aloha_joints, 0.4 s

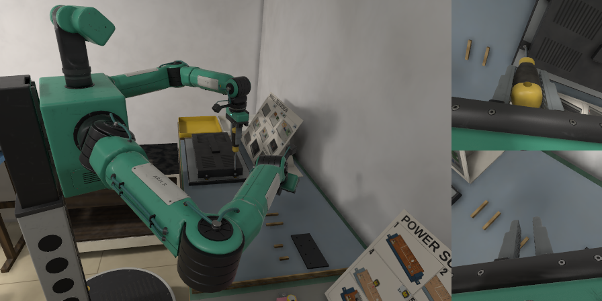R joints 63 79 -71 119 -109 41 14, 587 -348 138, 62 36 -70, 50 -87 0, 18. L joints 96 9 -88 87 -85 93 -109, 565 -67 204, 0 1 -100, 13 99 1, 32. Torso joints 645. Base. Camera -5 -965 684, 45 77 -45, 87 -49 3
[1.668, 0.154, -1.541, 1.518, -1.482, 1.624, -1.903, 0.29, 1.096, 1.381, -1.241, 2.077, -1.894, 0.708, 0.252, 0.16, 0.645, 0.000, 0.000, 0.000]

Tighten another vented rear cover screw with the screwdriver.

[1.683, 0.150, -1.560, 1.511, -1.461, 1.604, -0.928, 0.00, 1.096, 1.381, -1.241, 2.077, -1.894, 0.708, 0.252, 0.16, 0.645, 0.000, 0.000, 0.000]
